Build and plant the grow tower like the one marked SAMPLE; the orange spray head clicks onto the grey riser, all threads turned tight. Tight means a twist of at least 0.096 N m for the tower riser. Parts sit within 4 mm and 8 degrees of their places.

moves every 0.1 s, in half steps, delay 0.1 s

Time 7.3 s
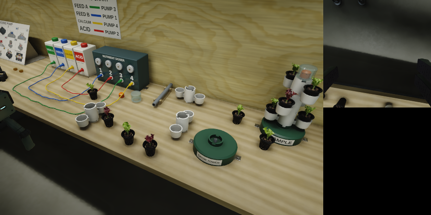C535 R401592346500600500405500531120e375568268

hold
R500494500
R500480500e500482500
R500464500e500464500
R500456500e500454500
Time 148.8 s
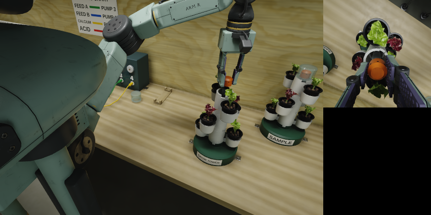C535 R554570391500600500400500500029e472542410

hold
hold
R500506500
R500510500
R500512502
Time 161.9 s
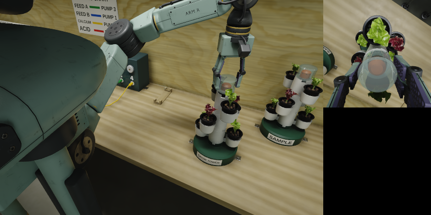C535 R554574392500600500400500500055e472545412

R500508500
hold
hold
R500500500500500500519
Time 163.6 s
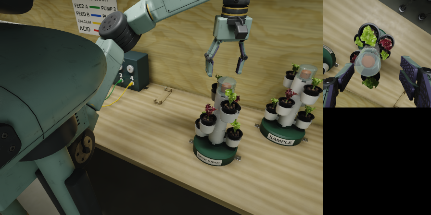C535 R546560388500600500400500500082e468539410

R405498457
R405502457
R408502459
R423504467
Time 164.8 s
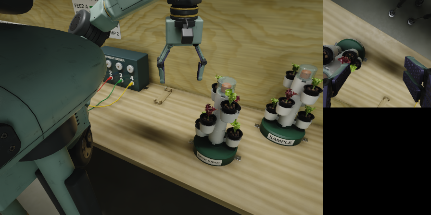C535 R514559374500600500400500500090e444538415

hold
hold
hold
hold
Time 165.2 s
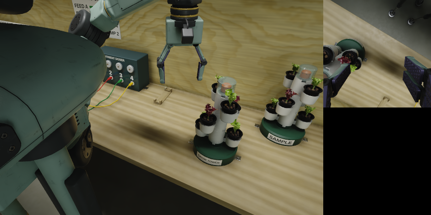C535 R514559374500600500400500500090e444538415

hold
hold
hold
hold
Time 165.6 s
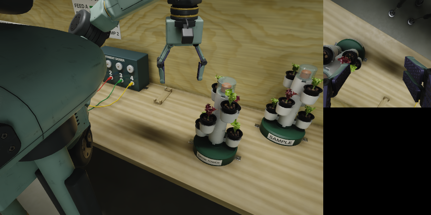C535 R514559374500600500400500500090e444538415

done
